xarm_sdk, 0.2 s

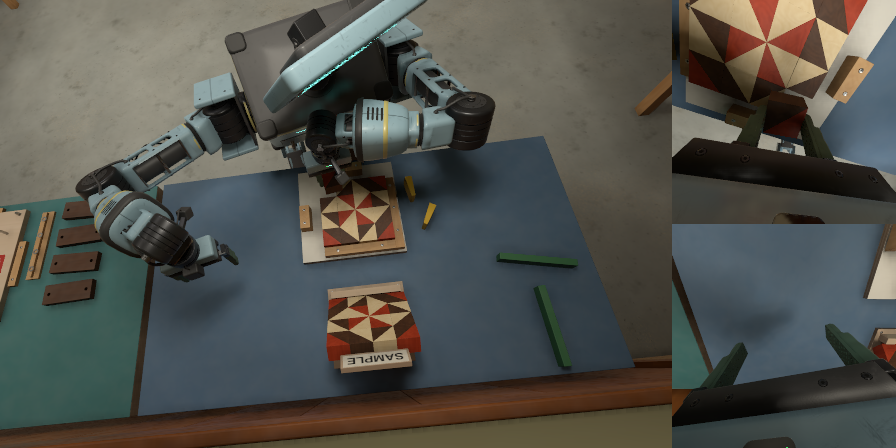R 457 -382 171, -1 0 -100, 0 100 0, 110. L 300 -34 109, -1 0 -100, -8 -100 0, 47. Base. Camera 784 -107 937, -39 5 -92, 32 94 -9
right.set_servo_cartesian([457.1, -381.9, 171.4, -180.0, -0.8, 179.9])
right.set_gripper_position(850)
left.set_servo_cartesian([300.1, -34.5, 109.2, 179.8, 0.5, -4.3])
left.set_gripper_position(363)
base.move(0.0, 0.0, 0.0)

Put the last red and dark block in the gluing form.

right.set_servo_cartesian([457.3, -381.4, 171.1, -180.0, -0.8, 180.0])
left.set_servo_cartesian([292.6, -60.0, 108.2, 179.2, 0.2, -12.3])
left.set_gripper_position(289)
base.move(-0.1, 0.0, 0.0)
